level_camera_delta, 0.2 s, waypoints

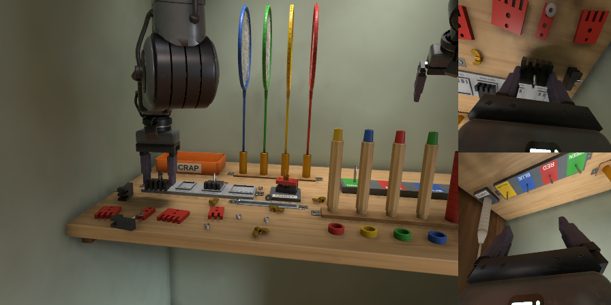R 499 50 832, 18 82 54, -94 -2 34, 94. L -169 259 831, 0 100 0, -99 0 15, 54. Base. Camera 318, 0 22 97, 100 -1 0

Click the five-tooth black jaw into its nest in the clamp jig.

R500500500 L539489513500501500490 B500500500
